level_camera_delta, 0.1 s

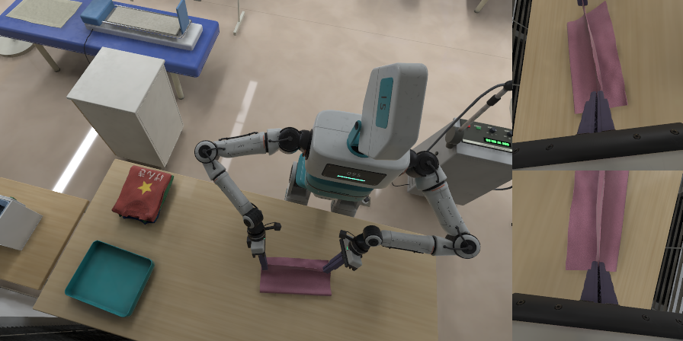R 66 1266 201, 20 82 -54, -7 -54 -84, 2. L 326 1268 189, -50 80 -34, 6 43 90, 2. Base. Camera 2100, 2 89 46, 100 -2 0

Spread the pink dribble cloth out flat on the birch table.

R500511512498500500498 L501511513499501500498
